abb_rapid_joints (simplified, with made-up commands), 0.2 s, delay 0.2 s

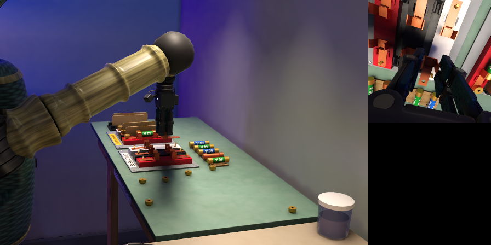R joints 114 -4 68 77 -61 -75 -100, 718 282 101, 0 -2 -100, 13 99 -2, 30. Torso joints 563. Base. Camera -19 -1398 621, 42 87 -26, 90 -43 3
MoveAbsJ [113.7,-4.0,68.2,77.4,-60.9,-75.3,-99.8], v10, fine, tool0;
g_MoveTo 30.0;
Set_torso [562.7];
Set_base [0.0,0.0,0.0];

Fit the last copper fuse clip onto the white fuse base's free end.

MoveAbsJ [112.0,-6.5,67.4,74.6,-61.7,-74.2,-99.9], v60, fine, tool0;
g_MoveTo 26.2;
Set_base [0.1,0.0,0.0];
